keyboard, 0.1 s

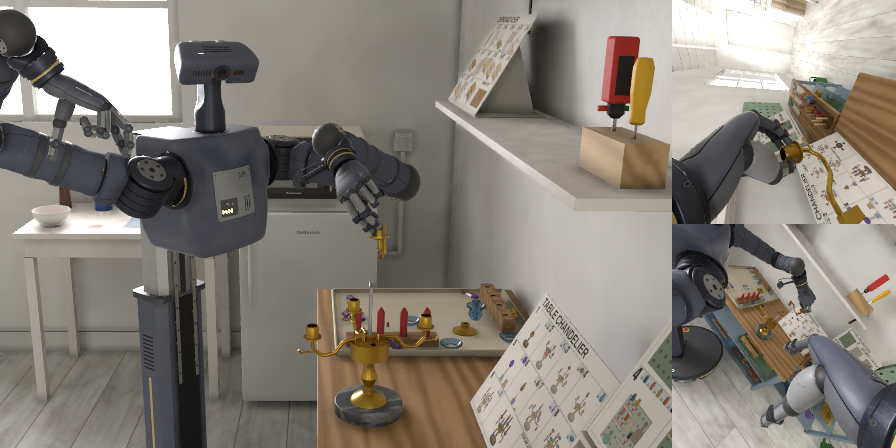R -415 222 1269, 0 100 0, 91 0 42, 96, tips 15 -12 123, 24 106 124, 6 107 125, -10 40 66, -21 39 60. L 81 386 1414, 64 73 -22, 21 11 97, 20, tips 15 -29 124, 24 -63 124, 7 -65 125, -10 -43 56, -22 -42 51. Base. Camera 829, 0 26 97, 100 -1 0

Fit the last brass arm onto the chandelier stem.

L> d5 f13 s7 i1 q5 j1 x15
